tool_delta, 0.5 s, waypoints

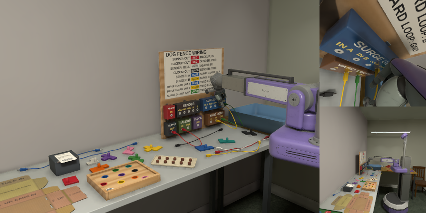R 404 450 1923, 36 93 -1, -3 2 100, 7, tips 15 29 122, 15 66 123, 6 37 87, -8 31 78, -18 32 70. Base. Camera 626, -1 22 97, 100 3 0

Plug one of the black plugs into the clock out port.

R530490553470459452500t500500500i500500500m500500500r500500500l501500500 B500500500
